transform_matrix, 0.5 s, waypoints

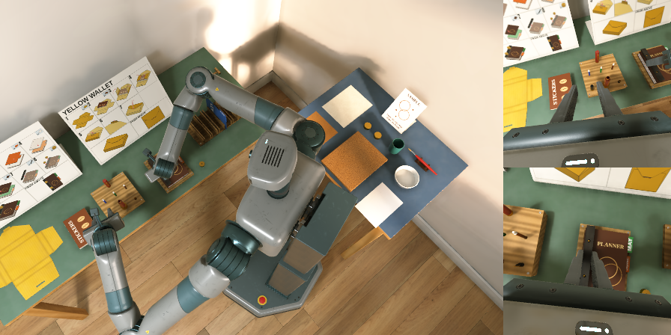R 576 49 52, 41 -12 -90, -30 -95 0, 19. L 579 337 186, 58 -27 -77, -42 -91 0, 44. Base. Camera -71 398 1628, 19 -34 -92, -84 -54 3
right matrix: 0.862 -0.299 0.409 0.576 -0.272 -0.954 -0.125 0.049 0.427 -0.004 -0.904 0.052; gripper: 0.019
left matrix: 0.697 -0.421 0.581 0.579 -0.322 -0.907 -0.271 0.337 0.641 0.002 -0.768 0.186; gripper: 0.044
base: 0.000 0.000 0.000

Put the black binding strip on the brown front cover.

right matrix: 0.868 -0.291 0.403 0.576 -0.262 -0.957 -0.127 0.049 0.422 0.005 -0.906 0.045; gripper: 0.000
